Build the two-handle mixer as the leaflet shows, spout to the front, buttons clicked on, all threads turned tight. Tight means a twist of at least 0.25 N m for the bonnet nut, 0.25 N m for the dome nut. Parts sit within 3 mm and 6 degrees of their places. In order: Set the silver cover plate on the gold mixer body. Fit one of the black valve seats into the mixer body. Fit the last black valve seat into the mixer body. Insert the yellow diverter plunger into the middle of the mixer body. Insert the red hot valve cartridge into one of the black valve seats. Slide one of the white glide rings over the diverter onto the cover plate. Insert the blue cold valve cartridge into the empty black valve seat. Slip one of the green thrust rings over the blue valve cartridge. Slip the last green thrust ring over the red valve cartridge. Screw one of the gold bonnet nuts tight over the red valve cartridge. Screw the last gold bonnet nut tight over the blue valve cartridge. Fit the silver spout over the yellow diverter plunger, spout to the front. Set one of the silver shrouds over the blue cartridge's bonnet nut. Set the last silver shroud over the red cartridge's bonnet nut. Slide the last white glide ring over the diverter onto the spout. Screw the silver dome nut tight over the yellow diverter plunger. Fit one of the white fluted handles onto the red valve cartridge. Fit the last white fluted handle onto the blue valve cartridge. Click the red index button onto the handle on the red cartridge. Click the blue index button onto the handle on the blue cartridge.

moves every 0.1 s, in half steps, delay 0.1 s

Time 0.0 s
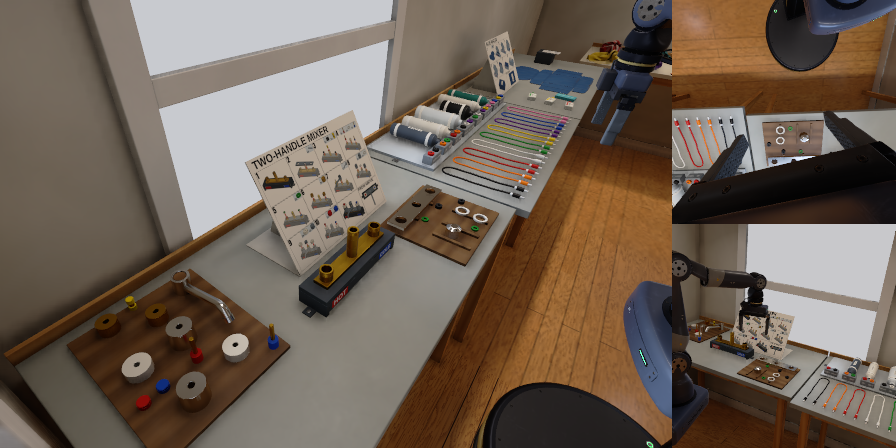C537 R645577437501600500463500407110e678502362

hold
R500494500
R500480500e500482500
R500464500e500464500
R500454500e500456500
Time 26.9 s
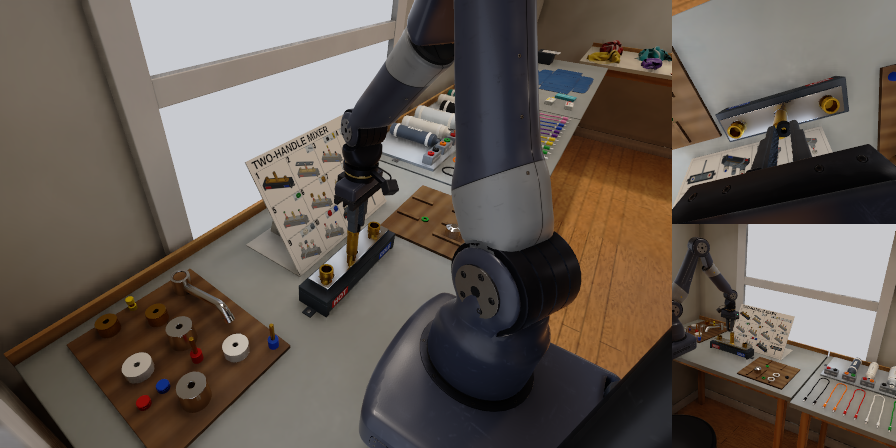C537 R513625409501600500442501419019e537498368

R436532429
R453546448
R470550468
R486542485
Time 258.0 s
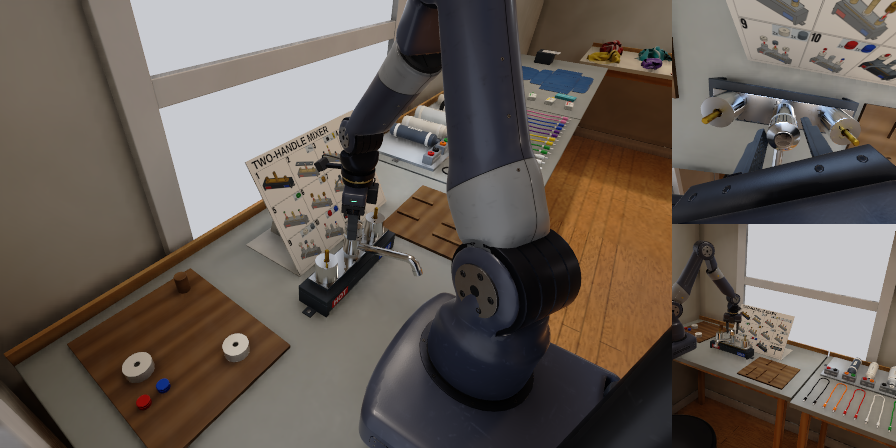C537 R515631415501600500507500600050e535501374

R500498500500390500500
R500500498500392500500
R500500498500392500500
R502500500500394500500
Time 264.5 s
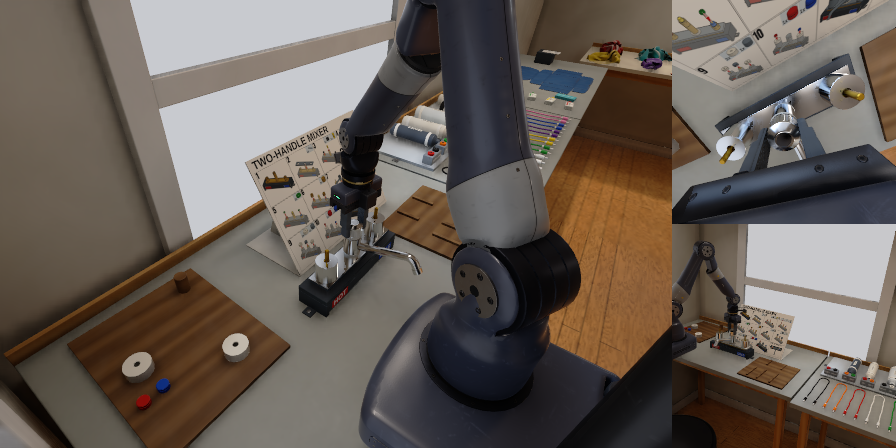C537 R515631415500600500573500568040e535502374

hold
hold
hold
R500500500500490500500
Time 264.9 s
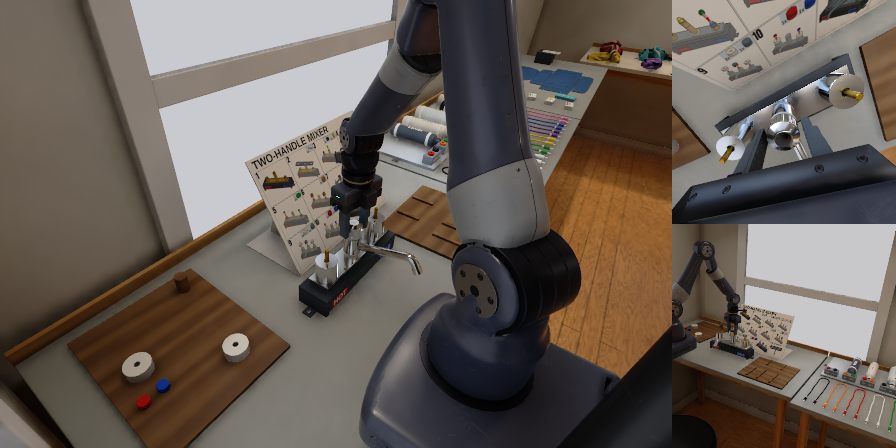C537 R515631415500600500574500568050e535501374

R500500500500450500500
R502500500500412500500
R502500500500394500500
R500500498500392500500
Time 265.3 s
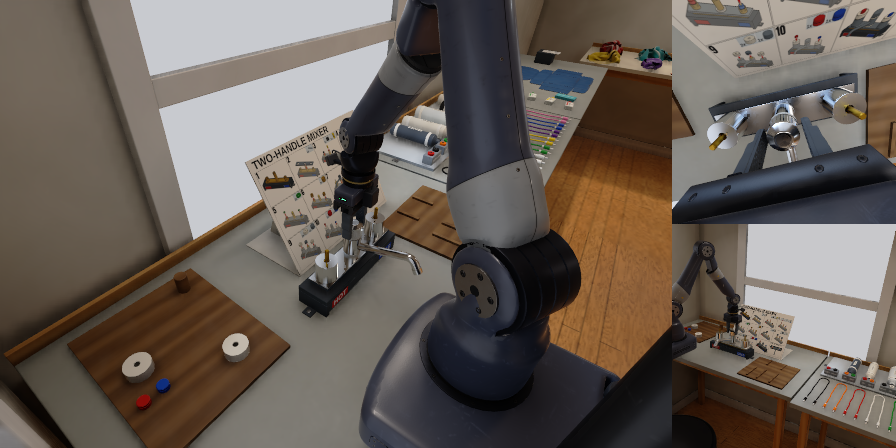C537 R515631415500600500545500589050e535502374

R500498498500394500500
R502498500500394500500
R502500500500392500500
R500500500500394500500
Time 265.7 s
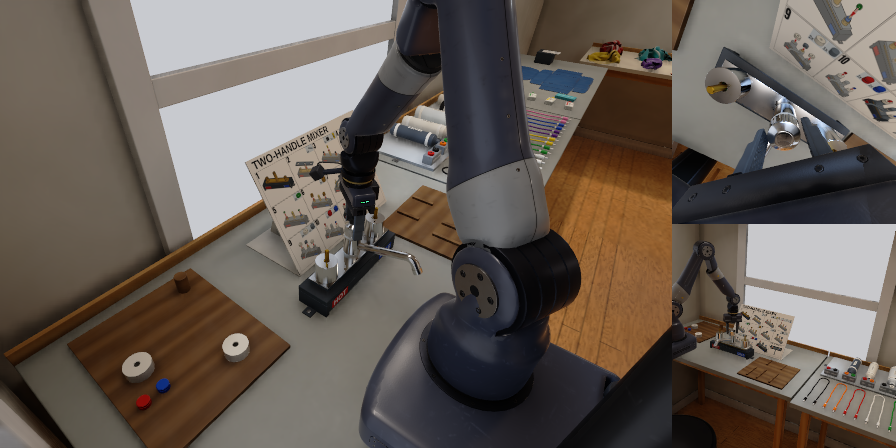C537 R515631415500600500466500594050e535502374

R500500500500392500500
R502498500500392500500
R502498500500392500500
R501500498500394500500
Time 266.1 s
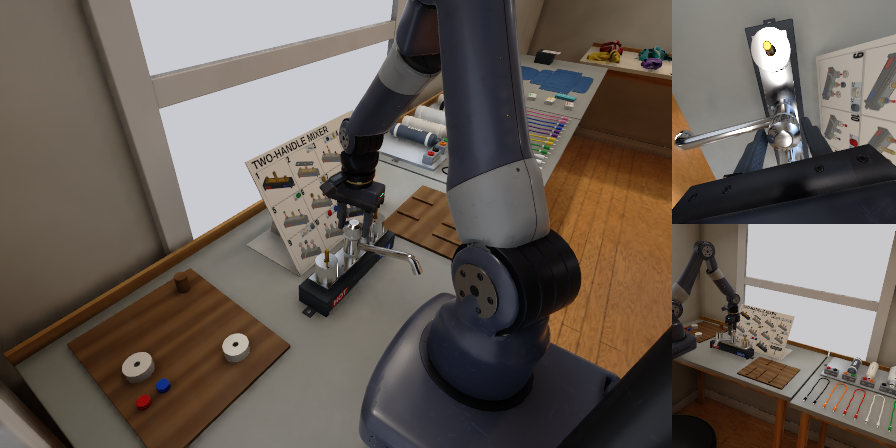C537 R515631415500600500408500539050e535502374

R500500498500392500500
R500500500500392500500
R500498500500392500500
R502498500500394500500
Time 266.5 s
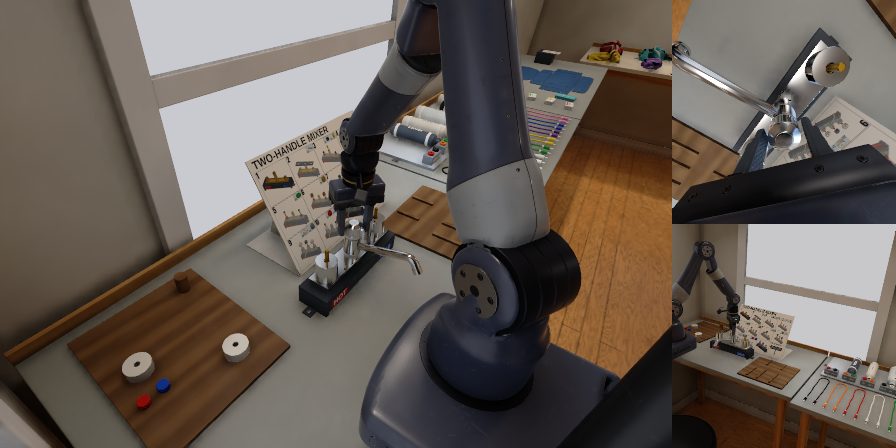C537 R515631415500600500408500460050e535502374

R502498500500394500500
R502500500500394500500
R500500500500392500500
R500500500500394500500
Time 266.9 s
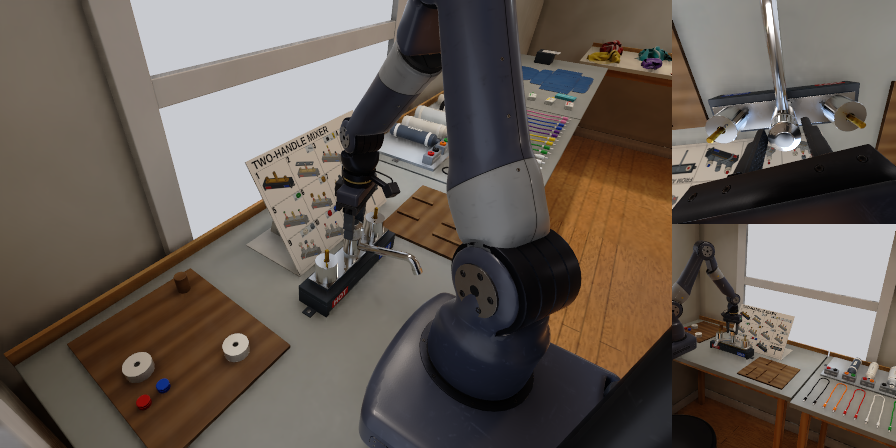C537 R515631415500600500466500406050e535502374

R502500500502394500500
R502498500502394500500
R500498498500394500500
R500500498500392500500
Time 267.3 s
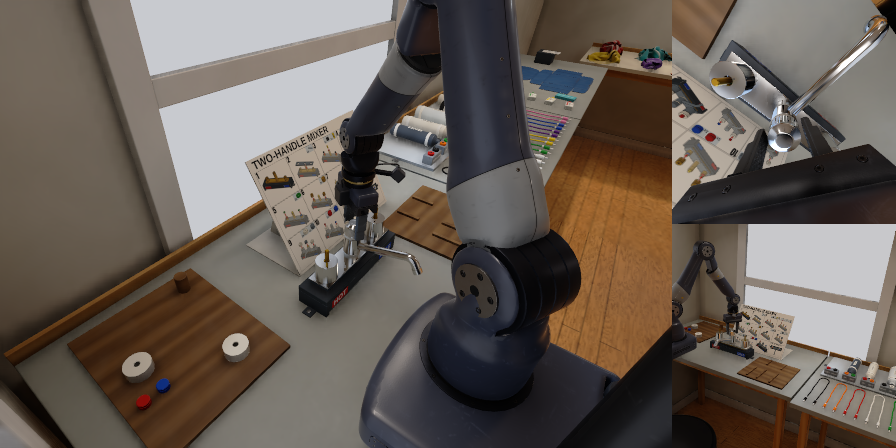C537 R515631415500600500545500411050e535502374

R502500500500392500500
R502500500500392500500
R500498500500394500500
R500498500500404500500
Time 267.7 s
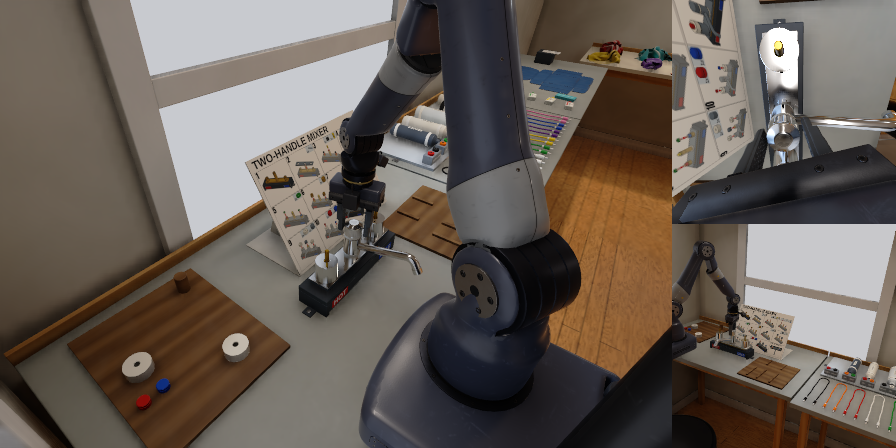C537 R515631415500600500596500472050e535502374

R500500500500442500500
R502500500
hold
R501498498500500500480
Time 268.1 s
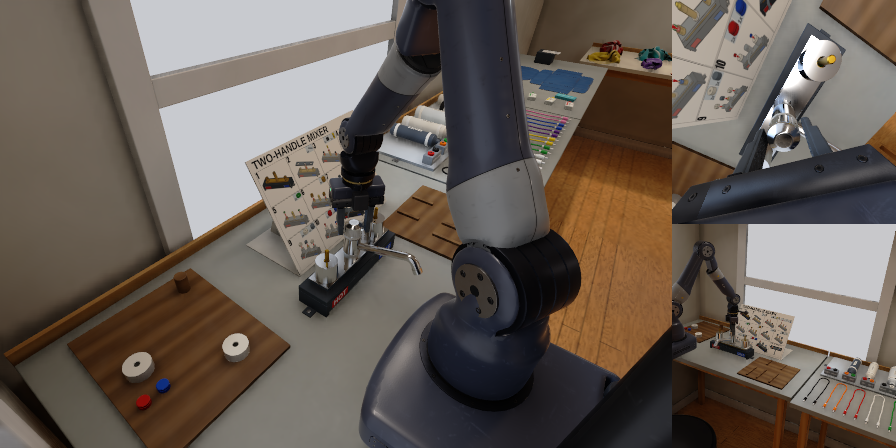C537 R515631415501600500598500518050e535502374

hold
R500500500
hold
hold
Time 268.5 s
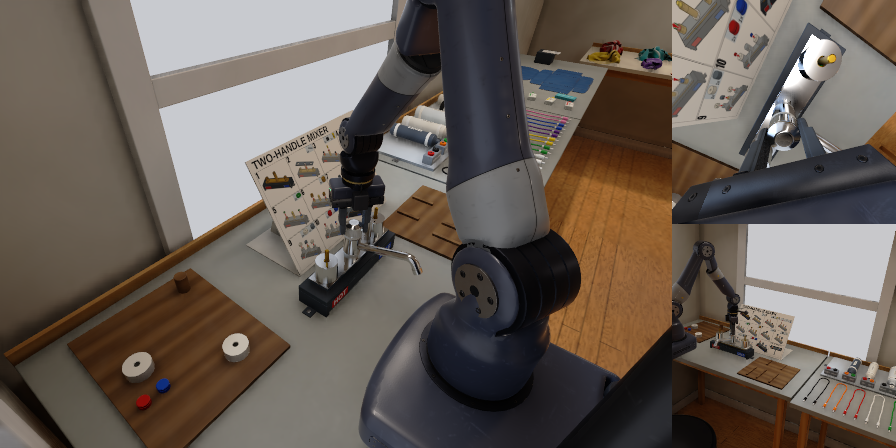C537 R515631415501600500598500518040e535502374

hold
R502500500500510500500
R502500500500548500500
R502500500500584500500
R502500501500600500500
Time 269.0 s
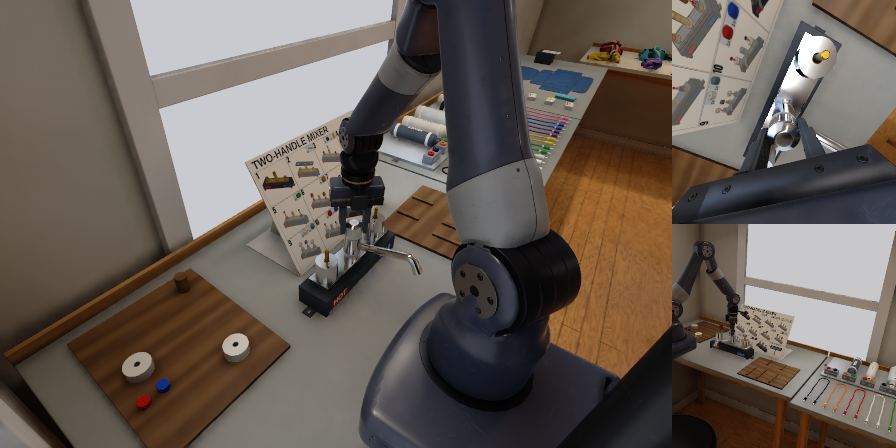C537 R515631415500600500600500503039e535502374

R502500501500602500500
R502500501500602500500
R502500501500602500500
R502500500500602500500
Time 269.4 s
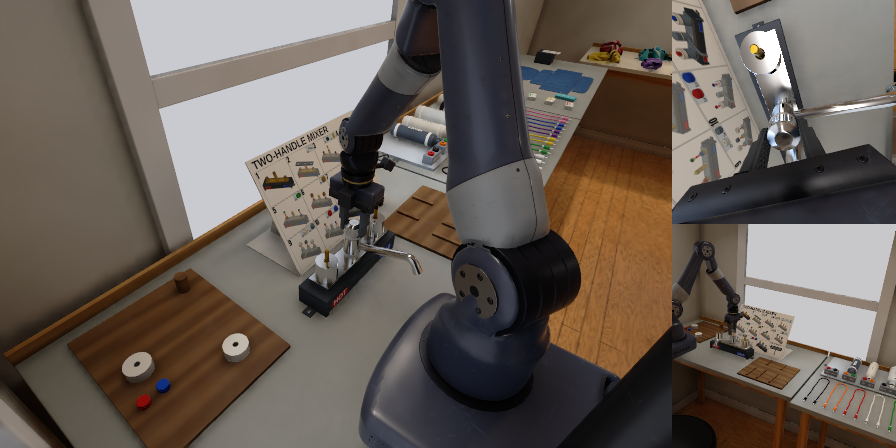C537 R514631415500600500574499433039e535502374

R502500500500602500500
R502500500500602500500
R502500500500602500500
R504500499500600500500
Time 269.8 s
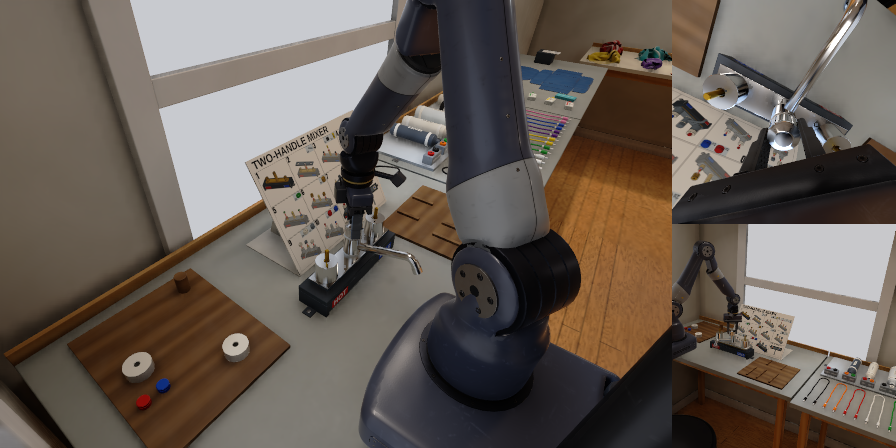C537 R514631415500600500506500400039e535502374

R504500499500600500500
R504500499500602500500
R504500499500602500500
R502500500500600500500
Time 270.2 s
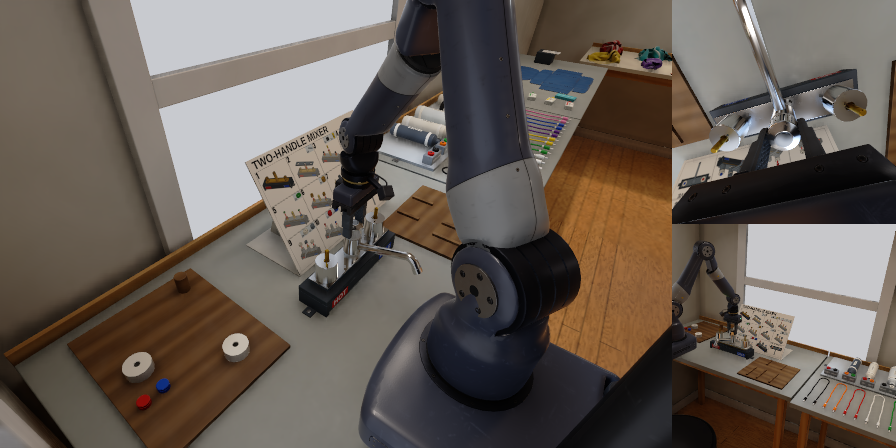C537 R514631415500600500435500424039e535502374

R502500500500602500500
R502500500500602500500
R502500500500602500500
R502500500500600500500
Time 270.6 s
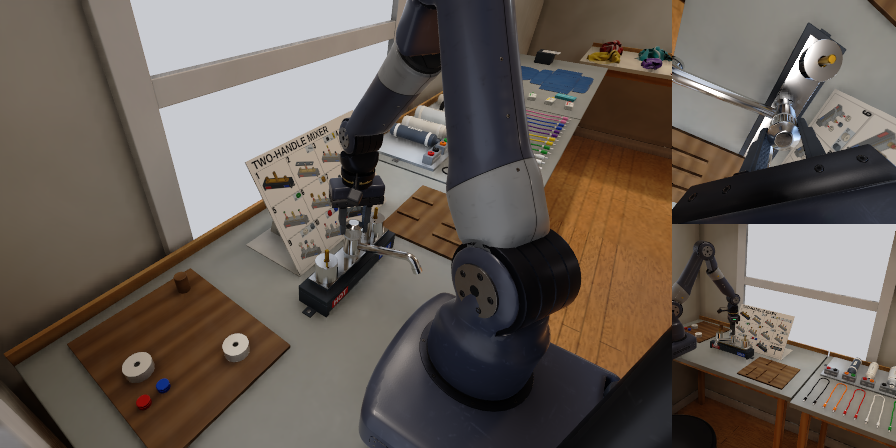C537 R515631415500600500400500491039e535502374

R502500500500602500500
R502500500500604500500
R502500500500596500500
R502500500500558500500
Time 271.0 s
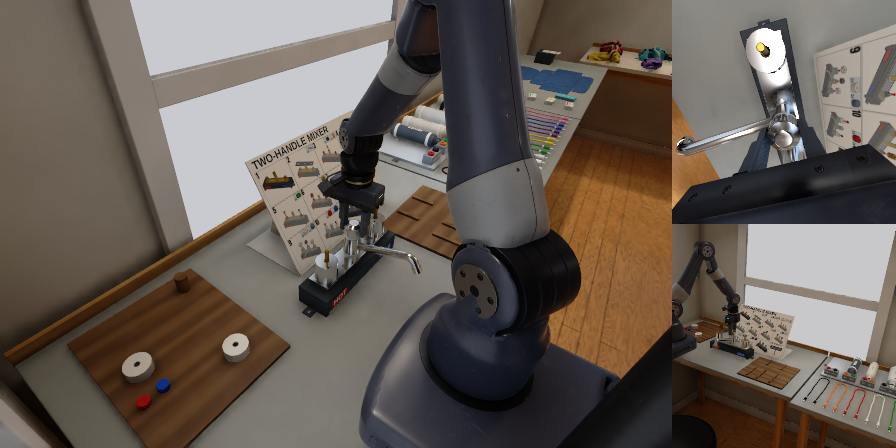C537 R515631415500600500421500562041e535502374

hold
R501500498500506500500
hold
hold
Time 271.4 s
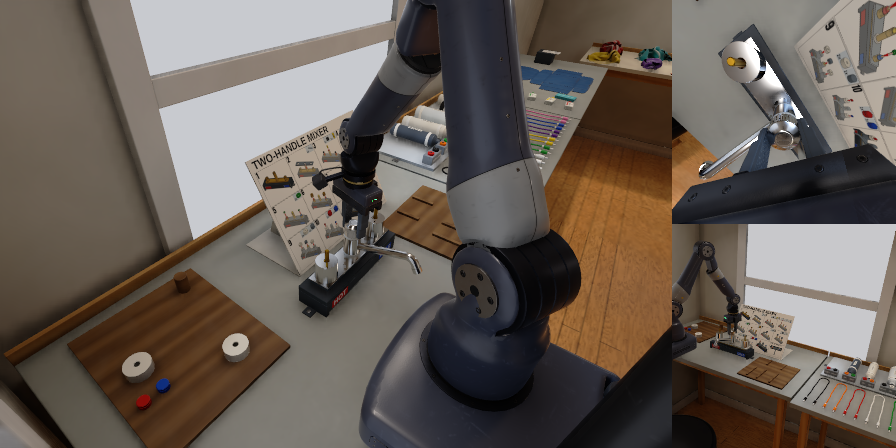C537 R515631415500600500439500579040e535502374

R501500498500502500513
hold
R500500500
hold
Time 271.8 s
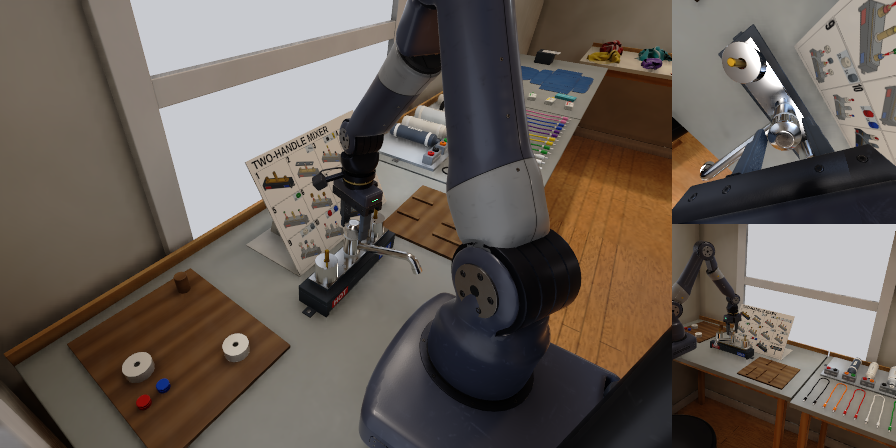C537 R515631415501600500440500580053e535502374

R500496500
R502484500
R502472500
R500458500
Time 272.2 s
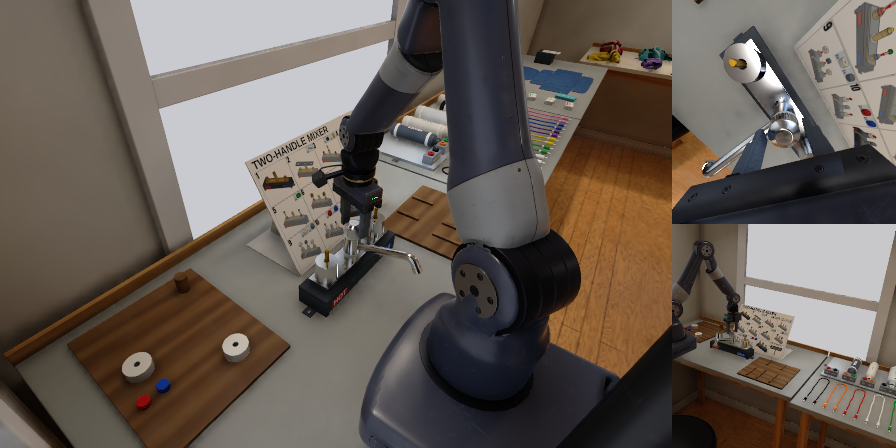C537 R515629415501600500440500580053e535501373

R497450497500498500511
R488450486500488500500
R478458476500478500500
R469476466500472500500
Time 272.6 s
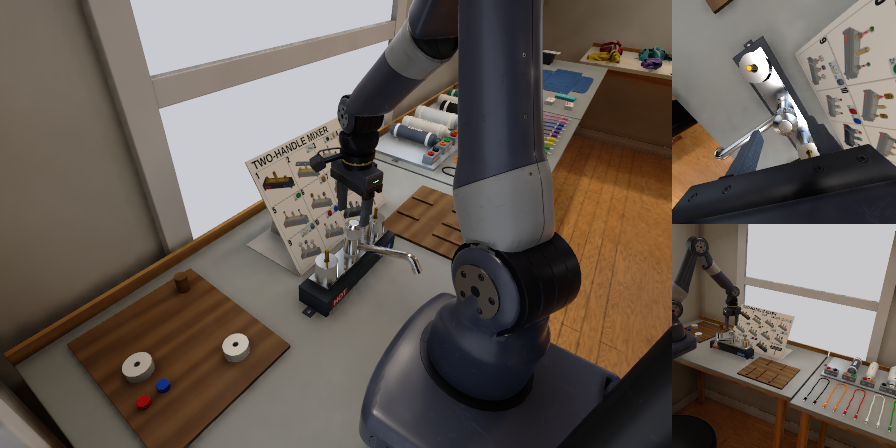C537 R513619413500600500435500576064e538497366

R466492461500466500500
R464500459498464500500
R462504462498464500500
R462508462500466500500
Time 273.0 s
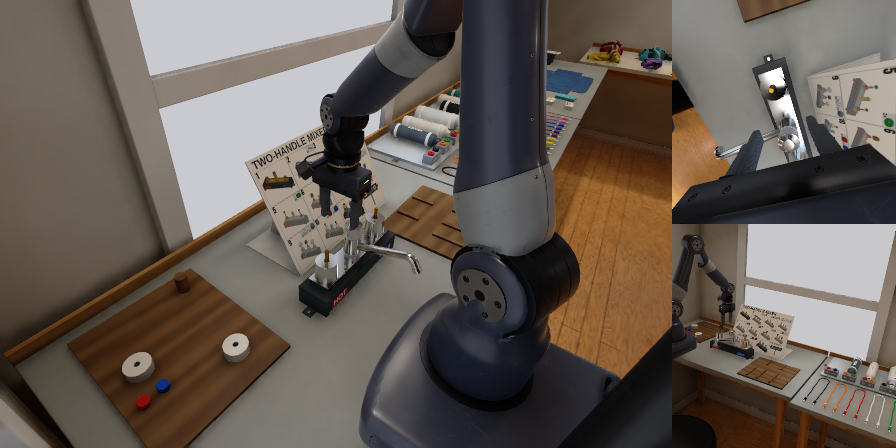C537 R505617405501600500418501557064e536495360

R464512459500464500500
R464514459500464500500
R462514460500464500500
R462514462499466502500
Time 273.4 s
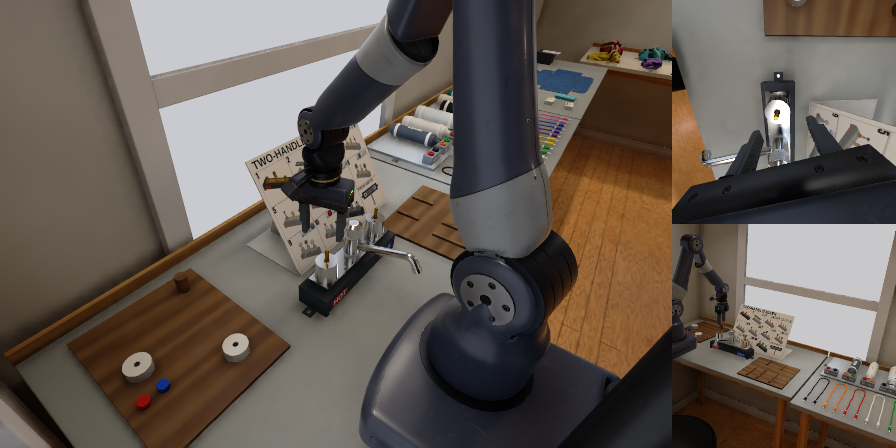C537 R496620396501600500405501532064e532495358

R464516461499466502500
R464518461500464500500
R464518461500464500500
R464520461500466500500
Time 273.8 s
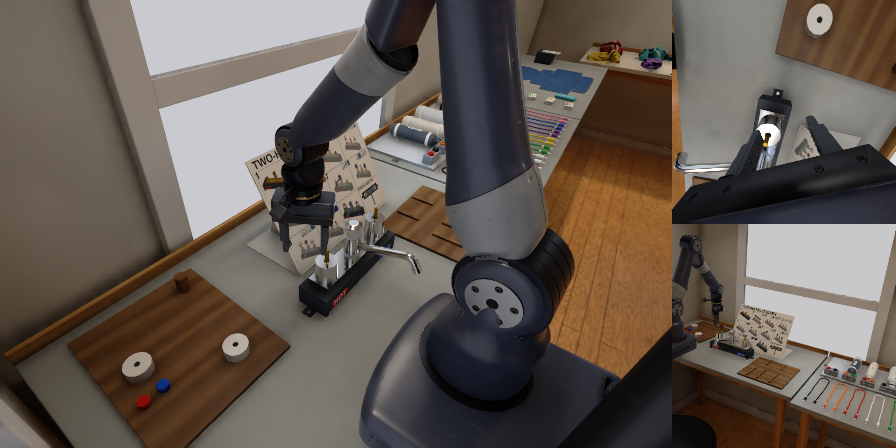C537 R488624388501600500400501506064e526497356

R464520459500466500500
R462522460499464502500
R462522462499464502500
R464524461500464500500
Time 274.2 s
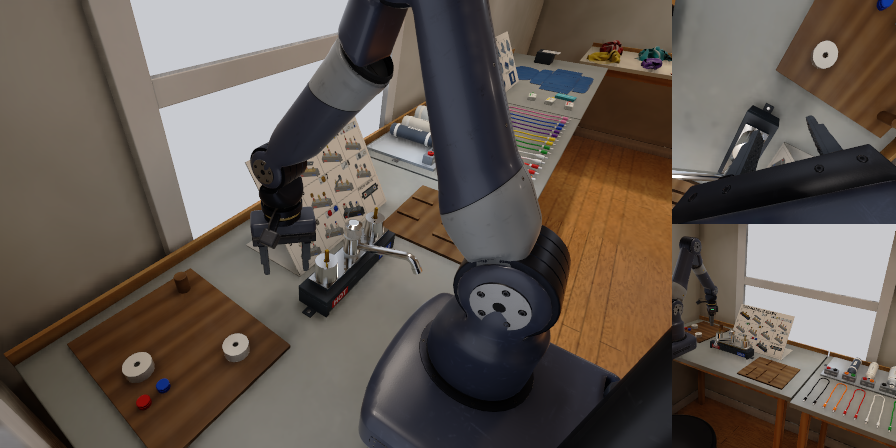C537 R479629379500600500402500478064e519499355

R464524461500466500500
R464526461500466500500
R464528461500464500500
R464530461498464500500
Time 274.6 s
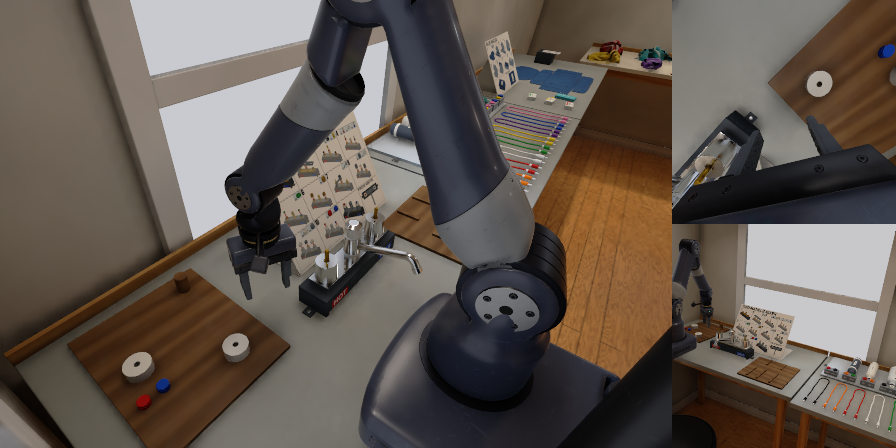C537 R471635371501600501412501453064e511503352

R464532461498466500500
R464534461500466502500
R464538461500464502500
R467540465498468500500
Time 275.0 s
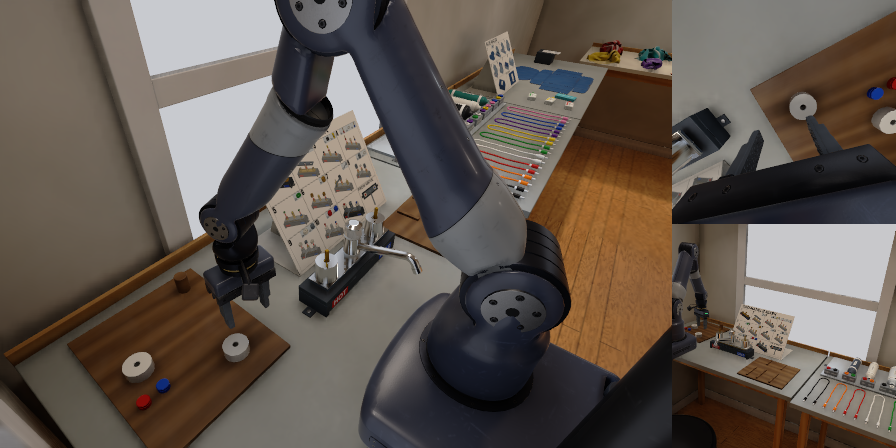C537 R463642362501600501428501431064e501508349

R472542470498474500500
R483534481500482502500
R494524491
R500510498500498500500
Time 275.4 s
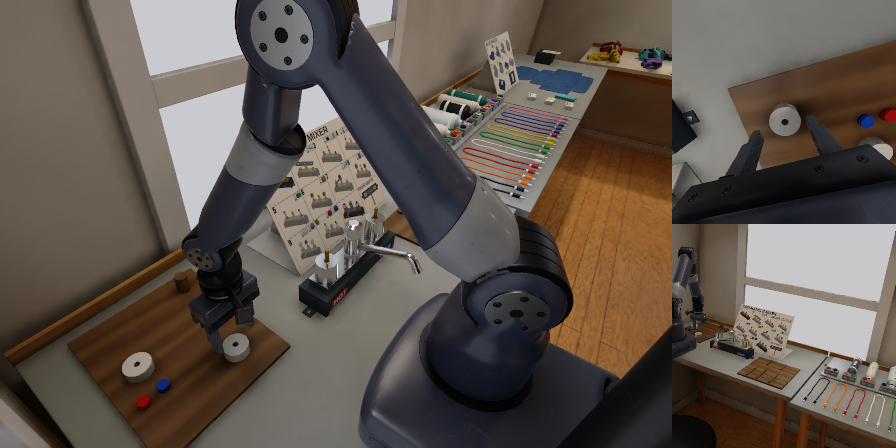C537 R457651357500600500441501419064e493515347

R502502500
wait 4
R502498501
hold
hold
R502500501
R504510501
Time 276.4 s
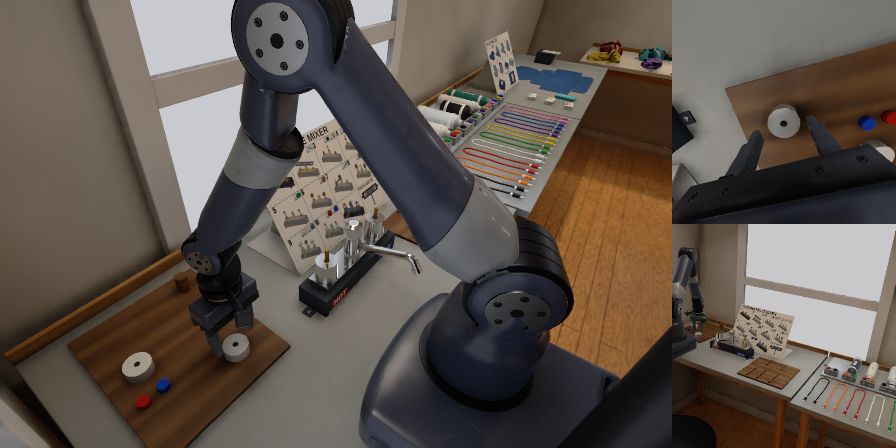C537 R457651357501600500441501419064e492517347

R504520499
R502524500
R500526500
R502522501
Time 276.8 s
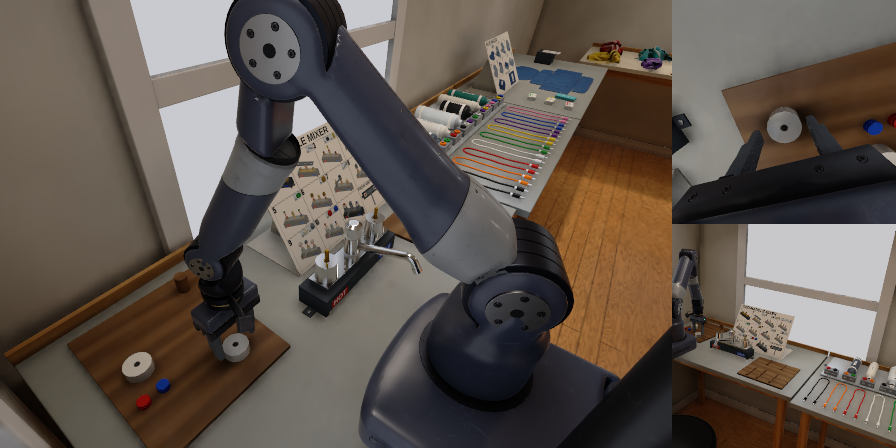C537 R457655356501600500441501419064e489519348

R502516501
R500510502
R502506500
R502504500
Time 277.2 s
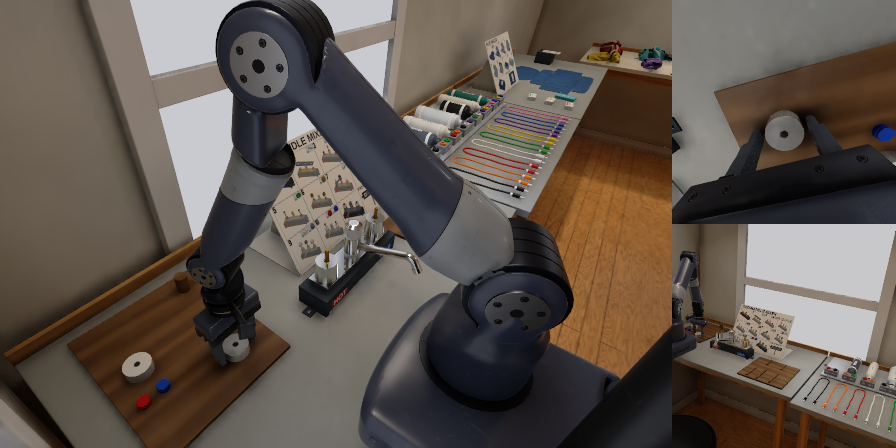C537 R457659357501600500441501419064e487522348

hold
hold
R502498500500500500475
hold
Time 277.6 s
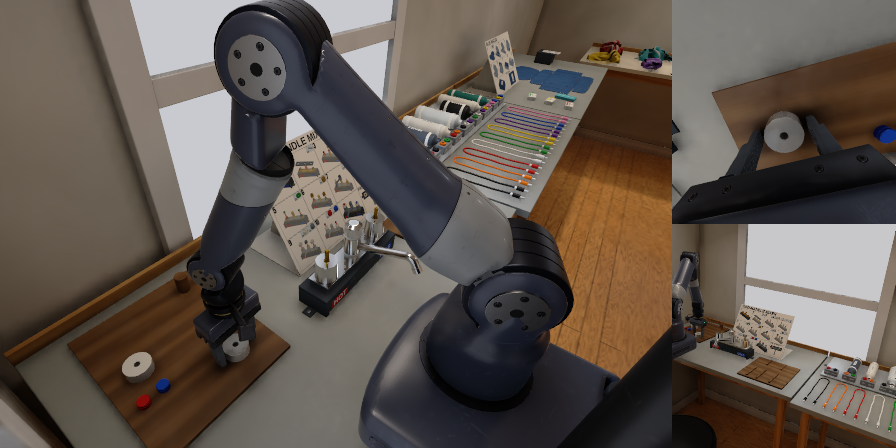C537 R457660357501600500441501419064e487523348

hold
R502498501
hold
hold
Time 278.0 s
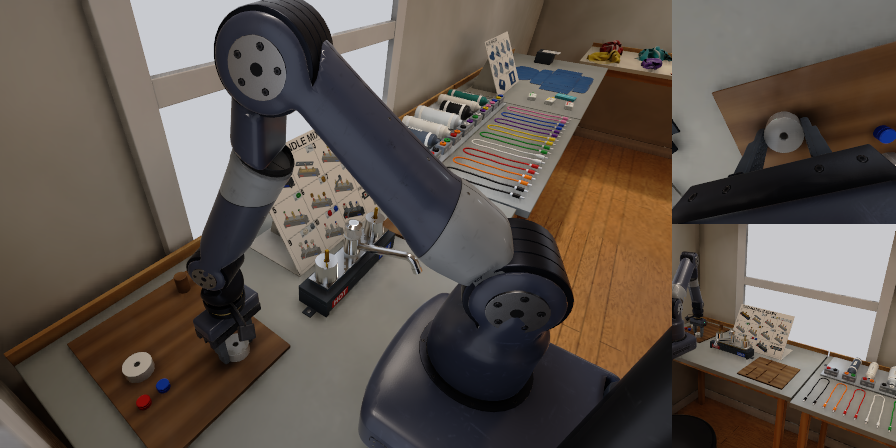C537 R457660357501600500441501419048e487523348

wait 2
R502482500
R504464501
R513442509
R526428521
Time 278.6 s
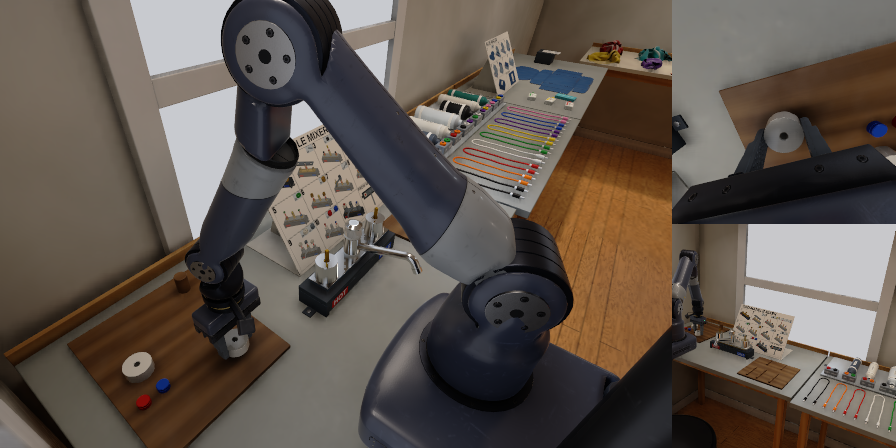C537 R458655357501600500441501419048e489520348

R539424536
R553430549
R563438555500500500500
R565442556
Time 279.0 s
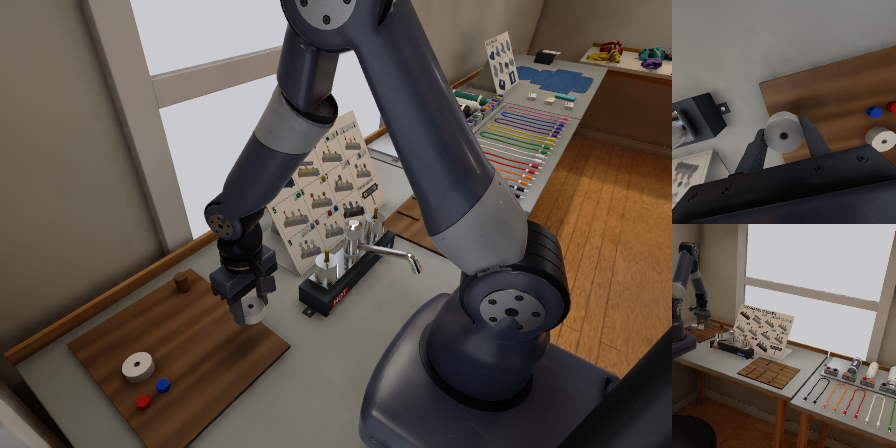C537 R467639365500600500441500419048e502508350

R565446558
R566450562
R571456563
R571462563
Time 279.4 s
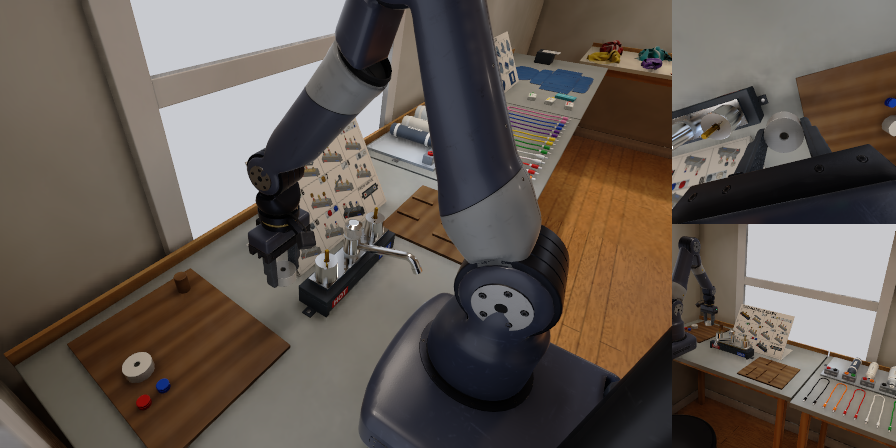C537 R481628378500600500441500419048e518499353

R569468564
R568476562
R555494551
R542512537
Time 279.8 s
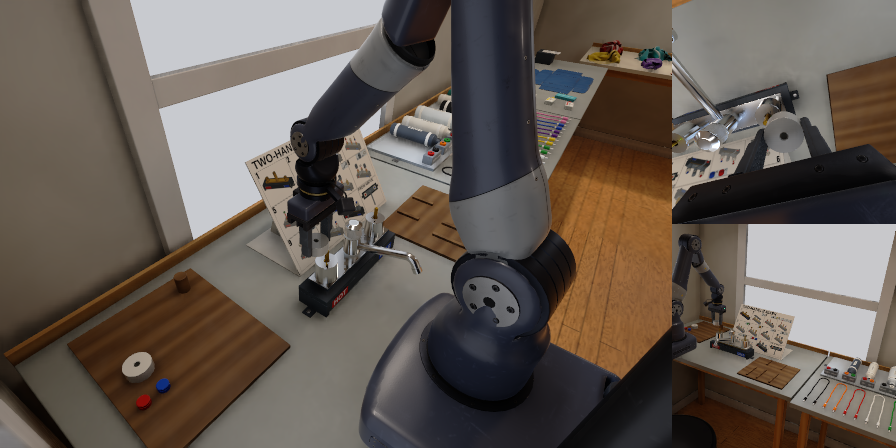C537 R496622392500600500441500419048e530495356

R522520522
R506520507
R500512500
hold
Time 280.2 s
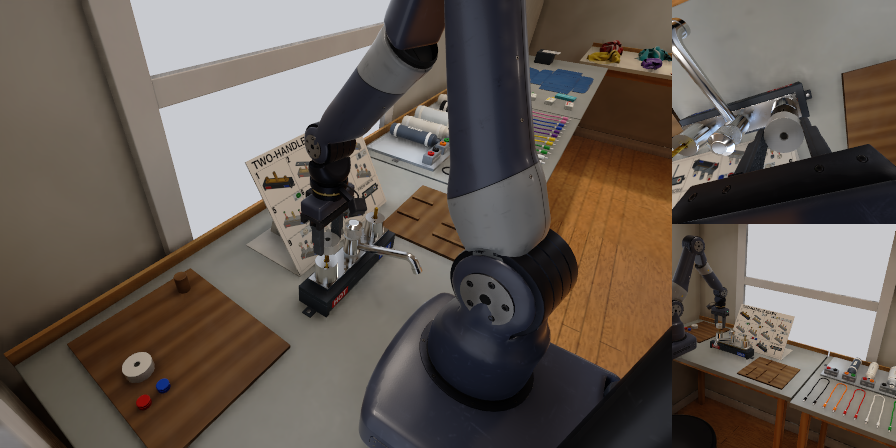C537 R500626395501600500441500419048e530496360

hold
hold
hold
hold
R500500500
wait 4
R500502500
R502504500
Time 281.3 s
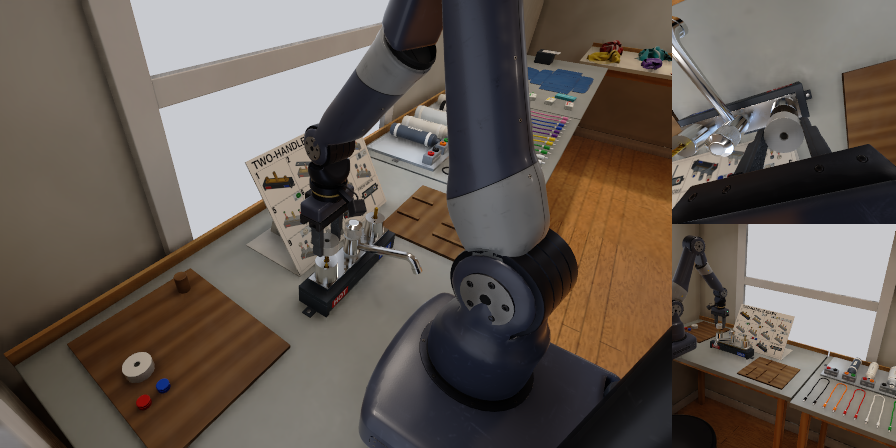C537 R500626395501600500441500419048e530497360

R502504500
R502504500
R502506500
R502506500
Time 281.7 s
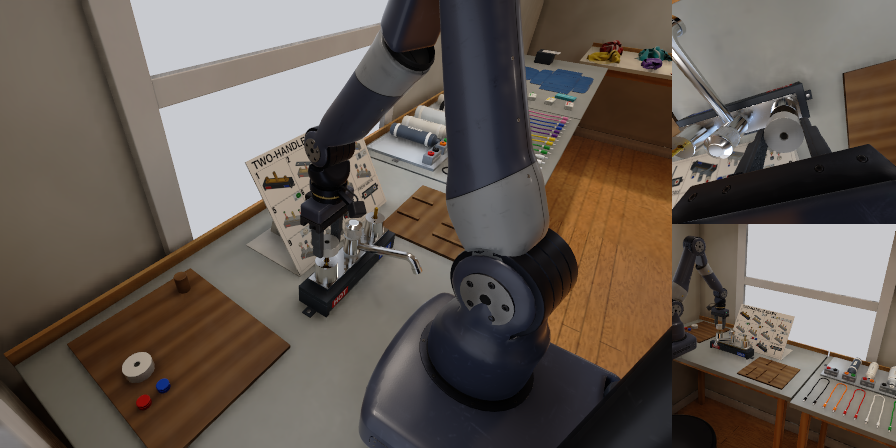C537 R500627395500600500441500419048e529497361

R500504500
R500506500
R500508500
R502510500
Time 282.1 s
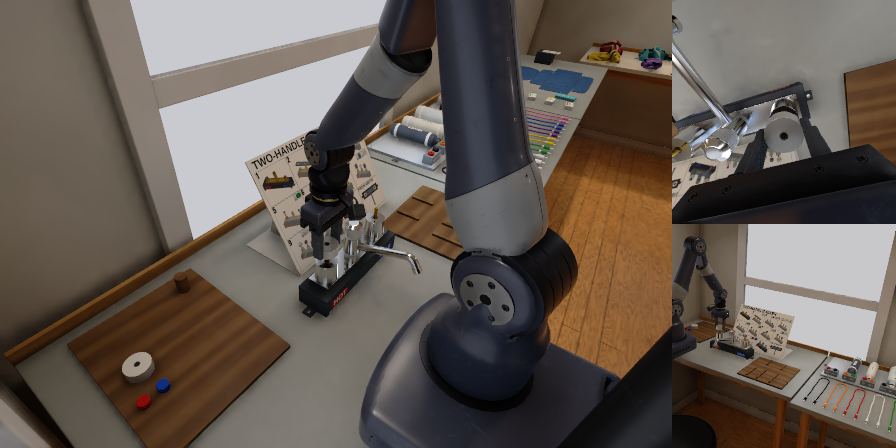C537 R500629395501600500441500419048e528498362

R502510500
R502510500
R502510500
R500510500
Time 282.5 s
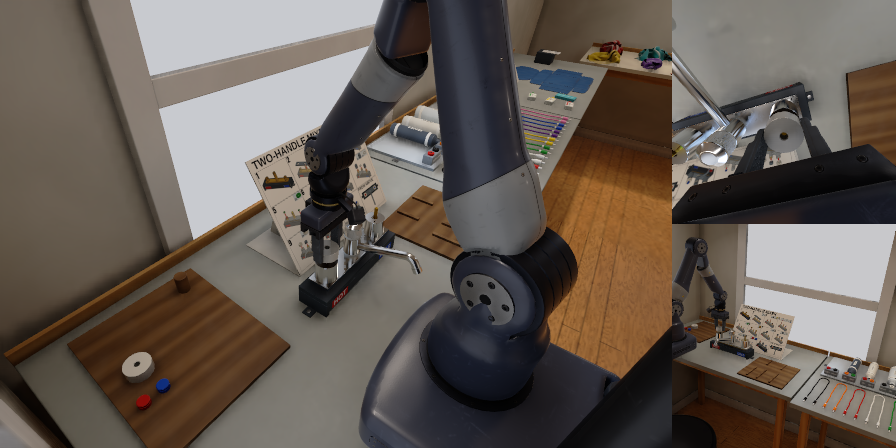C537 R500631395501600500441500419048e527499364

R500510500
R501510498
R502508500
R500506500
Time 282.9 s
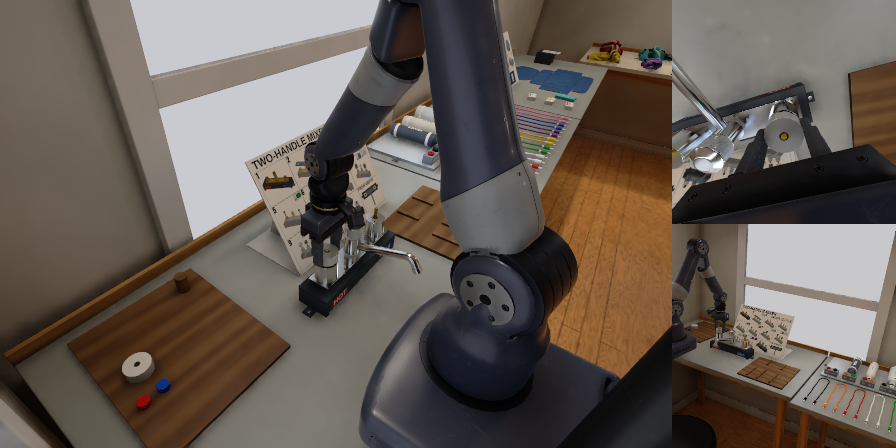C537 R500633395501600500441500419048e526500365

R500504500
hold
hold
hold
R502500500500500500514
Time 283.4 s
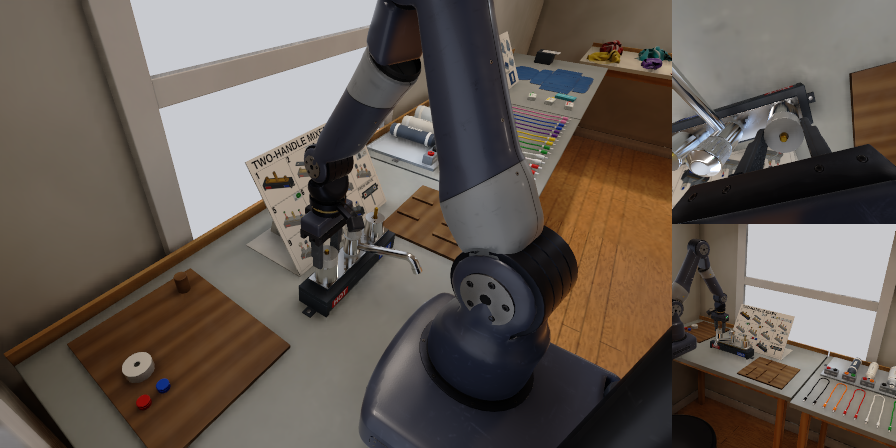C537 R500634395501600500441500419048e525501366

hold
hold
hold
hold
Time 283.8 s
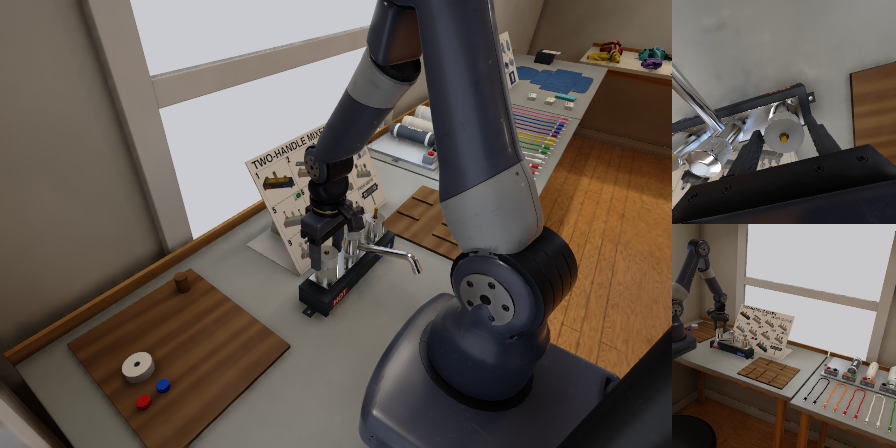C537 R500635395501600500441501419062e525501366

R502492500
R502482500
R500470500
R500460500500500500503
R488452493
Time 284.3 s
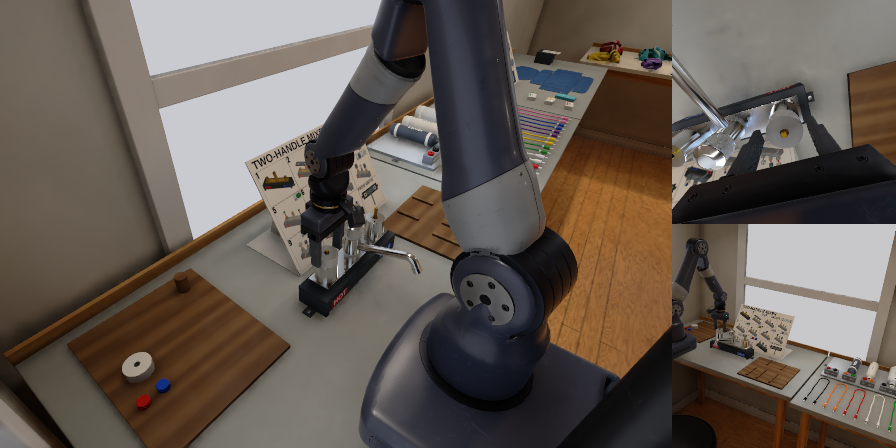C537 R500631395501600500441501419062e527499364

R471450482
R447462467
R425480454
R414494449
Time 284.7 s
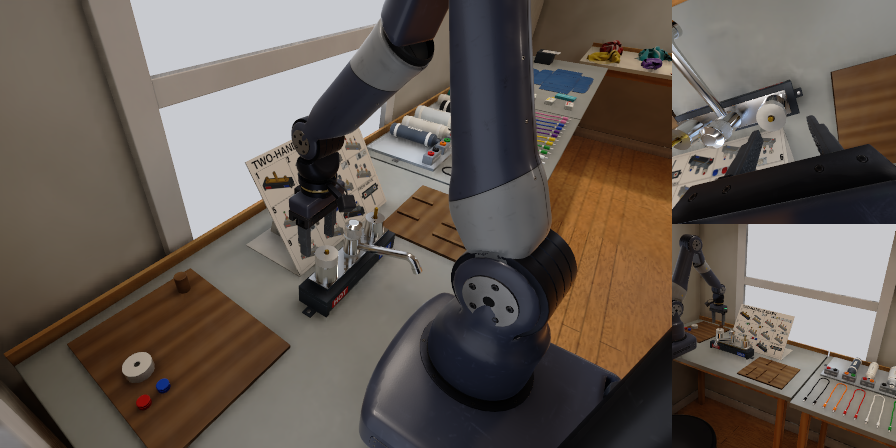C537 R493621391501600500441501419065e529495356

R413506445
R413514447
R413518447
R414520449
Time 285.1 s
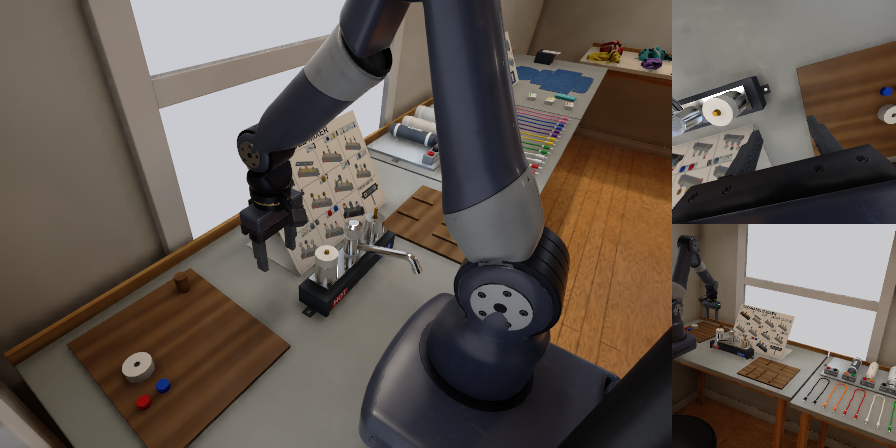C537 R474622380501600501441501419065e519498352

R416524448499500502500
R416526448
R416528448
R416532448
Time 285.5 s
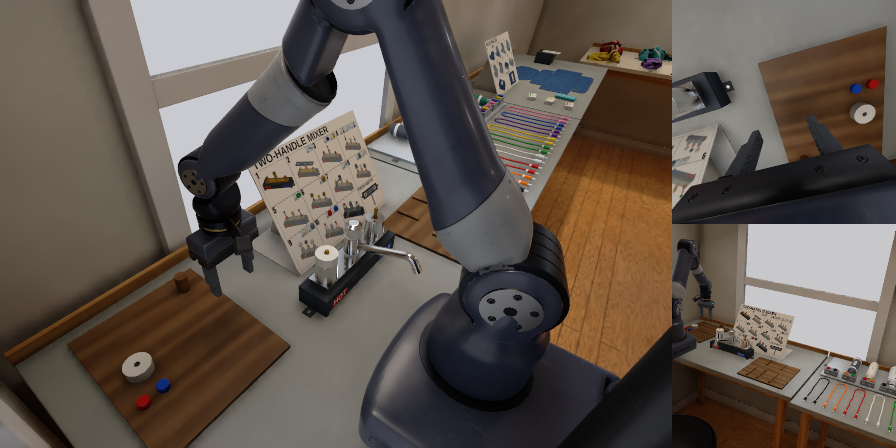C537 R455627369501600500441501419065e506505349

R416534450
R419536452
R420538451
R423542453
